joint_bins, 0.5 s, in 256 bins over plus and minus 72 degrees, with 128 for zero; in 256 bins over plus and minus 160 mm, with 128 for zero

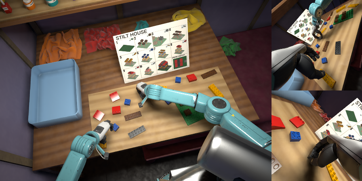R joints 86 -16 -86 45 44 -59 52, 620 142 810, 0 0 -100, 95 31 0, 26, tips 15 26 124, 24 67 126, 7 67 125. L joints 94 102 -83 132 90 -51 1, 399 360 921, 0 0 -100, -87 50 0, 48, tips 15 -15 124, 24 -78 125, 6 -78 125. Torso joints 218. Base. Camera 114 217 1851, 46 -4 -89, -20 -98 -7

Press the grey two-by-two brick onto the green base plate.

130 135 129 141 127 122 132 28 129 138 122 127 121 125 128 122 125 126 121 127 131 112 129 150 125 128 128 128 128 128 128 128 128 128 128 128 128 128
